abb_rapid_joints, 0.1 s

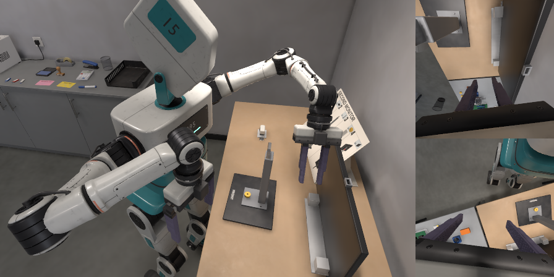R joints 129 55 -97 121 -57 100 -113, 330 -220 341, 0 0 -100, 0 100 0, 128. L joints 118 40 -103 92 116 -69 -11, 533 108 324, 21 -39 -90, 87 49 -1, 42. Torso joints 389. Base. Camera 617 -518 965, -47 61 -65, 80 59 -2
T_ROB_R: MoveAbsJ [129.3,55.0,-96.6,120.7,-57.4,100.5,-112.6], vmax, fine, tool0;
T_ROB_R: g_MoveTo 128.0;
T_ROB_L: MoveAbsJ [117.7,39.8,-103.1,91.6,116.5,-69.1,-11.0], vmax, fine, tool0;
T_ROB_L: g_MoveTo 42.3;
Set_torso [389.0];
Set_base [0.0,0.0,0.0];

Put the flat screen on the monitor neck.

T_ROB_R: MoveAbsJ [129.3,55.0,-96.6,120.6,-57.4,100.5,-112.6], vmax, fine, tool0;
T_ROB_L: MoveAbsJ [117.2,38.8,-102.0,86.5,117.8,-71.8,-15.0], vmax, fine, tool0;
T_ROB_L: g_MoveTo 50.3;
Set_base [0.2,0.0,0.0];
